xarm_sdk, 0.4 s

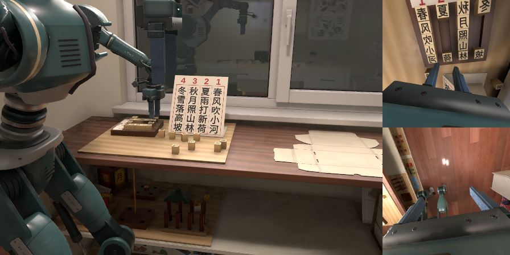R 401 -262 392, 0 0 -100, 0 -100 0, 110. L 189 577 90, 0 1 -100, 35 94 1, 33. Base. Camera 523 -895 478, -11 95 -28, 99 12 0
right.set_servo_cartesian([401.0, -261.9, 391.8, -180.0, 0.0, 0.0])
right.set_gripper_position(850)
left.set_servo_cartesian([189.0, 576.9, 89.6, 179.4, 0.0, 159.7])
left.set_gripper_position(253)
base.move(0.0, 0.0, 0.0)

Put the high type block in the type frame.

right.set_servo_cartesian([401.1, -261.8, 391.4, -179.9, 0.0, 0.0])
left.set_servo_cartesian([261.6, 512.8, 90.2, 180.2, 0.1, 133.4])
base.move(0.0, 0.1, 0.0)
